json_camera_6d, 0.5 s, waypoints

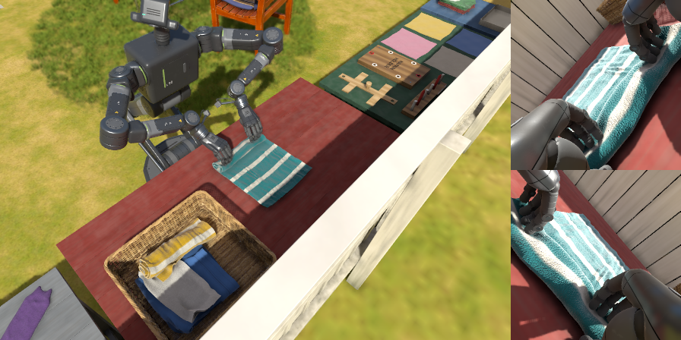R -140 -52 1492, 17 74 65, 89 16 -42, 33, tips 15 23 124, 21 72 126, 4 71 126, -13 68 122, -27 71 109. L -25 -155 1575, 17 74 65, -42 -54 72, 32, tips 15 -23 124, 21 -71 126, 4 -70 126, -13 -70 122, -28 -70 109. Base. Camera 1951, 2 -61 -79
{"right": {"position": [-0.140, -0.052, 1.492], "rotation": [0.414, -0.657, 0.631, 0.894, 0.164, -0.416], "gripper": 0.033, "thumb": [0.015, 0.023, 0.124], "index": [0.021, 0.072, 0.126], "middle": [0.004, 0.071, 0.126], "ring": [-0.013, 0.068, 0.122], "little": [-0.027, 0.071, 0.109]}, "left": {"position": [-0.025, -0.155, 1.575], "rotation": [-0.891, 0.397, -0.222, -0.423, -0.545, 0.724], "gripper": 0.032, "thumb": [0.015, -0.023, 0.124], "index": [0.021, -0.071, 0.126], "middle": [0.004, -0.070, 0.126], "ring": [-0.013, -0.070, 0.122], "little": [-0.028, -0.070, 0.109]}, "base": [0.000, 0.000, 0.000]}

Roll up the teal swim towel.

{"right": {"position": [-0.140, -0.051, 1.493], "rotation": [0.414, -0.656, 0.631, 0.895, 0.168, -0.413], "gripper": 0.014, "thumb": [0.015, 0.032, 0.124], "index": [0.021, 0.060, 0.125], "middle": [0.004, 0.060, 0.125], "ring": [-0.013, 0.057, 0.122], "little": [-0.028, 0.061, 0.109]}, "left": {"position": [-0.025, -0.155, 1.577], "rotation": [-0.891, 0.396, -0.223, -0.425, -0.553, 0.716], "gripper": 0.012, "thumb": [0.015, -0.032, 0.125], "index": [0.021, -0.058, 0.125], "middle": [0.004, -0.059, 0.125], "ring": [-0.013, -0.060, 0.122], "little": [-0.028, -0.060, 0.109]}, "base": [0.000, 0.000, 0.000]}
